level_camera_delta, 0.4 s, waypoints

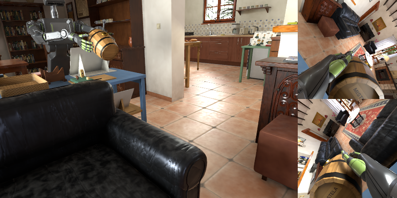R -407 48 1480, 96 15 22, 16 37 -91, 23, tips 69 87 87, 30 120 115, 6 130 121, -20 120 117, -44 104 100. L -339 48 1536, -19 16 -97, -92 -38 12, 22, tips 68 -88 86, 30 -120 116, 6 -130 121, -20 -121 116, -44 -104 100. Base. Camera 1135, -1 33 94, 100 4 0

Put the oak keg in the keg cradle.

R506458505485499478485t500501500i501500500m499467511r505487505l500500501 L475453482475509481485t500500500i501500499m498531511r505517506l500500500 B500500500
